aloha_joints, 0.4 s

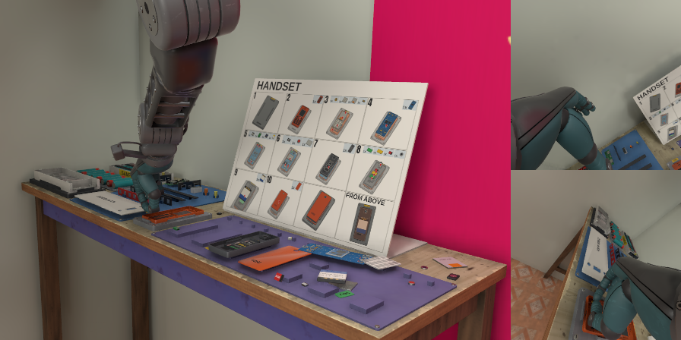R joints -9 54 -59 118 19 -26 -14, 208 -117 19, 15 0 -99, 26 96 4, 0, tips 17 37 107, 19 52 108, 7 44 67, -10 42 60. L joints 102 20 -88 133 68 -101 111, 340 -21 445, 0 0 -100, -100 0 0, 96, tips 15 12 123, 21 -106 124, 4 -106 125, -13 -107 122. Torso joints 560. Base. Camera -343 -997 296, 68 71 -18, 73 -69 2
[1.775, 0.341, -1.540, 2.330, 1.183, -1.766, 1.944, 1.00, 0.015, 0.012, 0.123, 0.021, -0.106, 0.124, 0.004, -0.106, 0.125, -0.013, -0.107, 0.122, -0.155, 0.946, -1.028, 2.057, 0.334, -0.453, -0.247, 0.00, 0.017, 0.037, 0.107, 0.019, 0.052, 0.108, 0.007, 0.044, 0.067, -0.010, 0.042, 0.060, 0.560, 0.000, 0.000, 0.000]

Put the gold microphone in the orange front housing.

[1.775, 0.341, -1.540, 2.330, 1.183, -1.766, 1.945, 1.00, 0.015, 0.012, 0.123, 0.021, -0.106, 0.124, 0.004, -0.106, 0.125, -0.013, -0.107, 0.122, -0.155, 0.935, -1.033, 2.038, 0.330, -0.443, -0.253, 0.00, 0.017, 0.040, 0.105, 0.019, 0.049, 0.107, 0.007, 0.044, 0.067, -0.010, 0.042, 0.061, 0.560, 0.000, 0.000, 0.000]
